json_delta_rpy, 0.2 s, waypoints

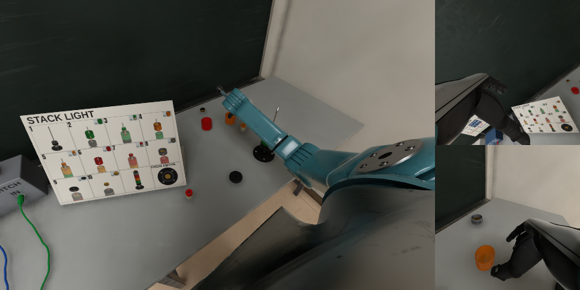R 561 -501 85, 50 -5 -87, -11 -99 0, 42, tips 15 7 125, 16 86 126, 6 43 74. L 398 -68 701, 12 0 -99, -99 0 -12, 96, tips 15 12 123, 21 -106 124, 4 -106 125. Base. Camera 123 -48 580, 52 -41 -75, -61 -79 0

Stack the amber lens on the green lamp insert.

{"right": {"position": {"x": 0.0, "y": 0.0, "z": 0.1}, "rotation": {"roll": 0.0, "pitch": 0.0, "yaw": 0.1}, "thumb": {"thumb_x": 0.1, "thumb_y": 0.0, "thumb_z": 0.0}, "index": {"index_x": 0.0, "index_y": 0.2, "index_z": 0.0}, "middle": {"middle_x": 0.0, "middle_y": 0.0, "middle_z": 0.1}}, "left": {"position": {"x": -0.1, "y": -0.1, "z": 0.4}}}
